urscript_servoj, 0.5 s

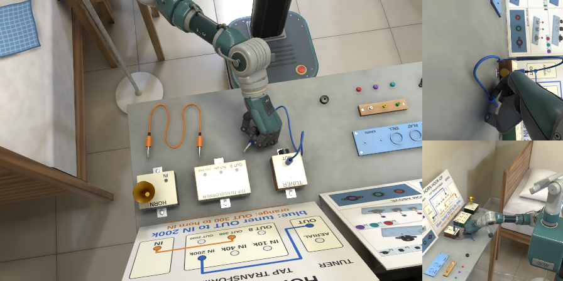R joints 19 47 -30 113 24 -61 -11, 556 -236 1, 36 -42 -83, 75 66 -1, 4, tips 17 32 107, 18 58 108, 6 44 74, -10 40 66, -22 39 60. Torso joints 624. Camera 784 -353 835, -28 1 -96, 16 99 -3
servoj([0.3264, 0.8252, -0.5161, 1.9689, 0.4107, -1.0616, -0.1943])
rq_move(246)
set_thumb([0.017, 0.032, 0.107])
set_index([0.018, 0.058, 0.108])
set_middle([0.006, 0.044, 0.074])
set_ring([-0.010, 0.040, 0.066])
set_little([-0.022, 0.039, 0.060])
set_torso([0.624])

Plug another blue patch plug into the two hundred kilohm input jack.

servoj([0.3326, 0.8353, -0.4581, 1.9900, 0.4552, -1.1030, -0.1301])
rq_move(255)
set_thumb([0.018, 0.036, 0.104])
set_index([0.019, 0.055, 0.106])
set_middle([0.006, 0.044, 0.071])
set_ring([-0.010, 0.040, 0.063])
set_little([-0.021, 0.040, 0.056])
